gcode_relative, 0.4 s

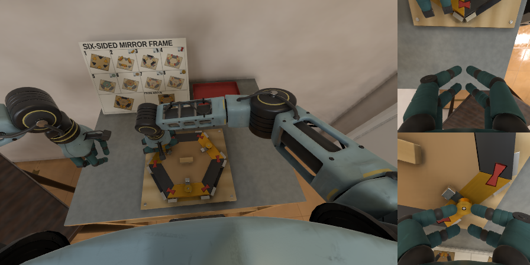R 414 116 36, 14 4 -99, -26 97 0, 18, tips 18 -17 108, 19 18 108, -19 14 106, -19 -14 106. L 340 290 140, 0 0 -100, -100 -1 0, 7, tips 19 12 131, 19 -11 131, -19 -12 131, -19 11 131. Base. Head -5 58. Camera 121 -3 588, 53 -5 -85, -9 -100 0

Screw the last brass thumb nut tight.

T1 G91 G1 X-6.1 Y-16.1 Z-0.9 A-0.1 B0.2 C-49.2 S3.4
T2 G91 G1 X0.0 Y0.0 Z0.0 A0.0 B0.0 C0.0 S7.3
